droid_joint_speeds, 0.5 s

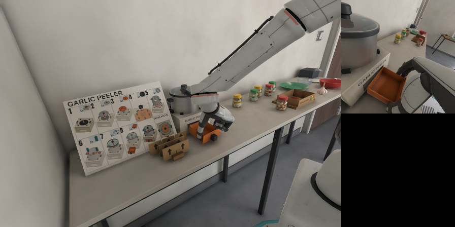R joints -19 8 124 -66 74 132, 531 -10 44, 30 -5 -95, -18 -98 -1, 92, tips 22 9 177, 33 122 178, 9 121 178, -14 61 80, -32 60 72. Torso joints 401. Base. Camera 172 574 463, 65 -63 -42, -72 -69 -8

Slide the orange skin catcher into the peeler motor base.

[0.03, 0.04, -0.02, -0.01, -0.03, 0.01, 0.44, 0.000, 0.000, 0.000, 0.000, 0.000, 0.000, 0.000, 0.000, 0.000, 0.000, 0.000, 0.000, 0.000, 0.000, 0.000, 0.000, 0.000, 0.000, 0.000]
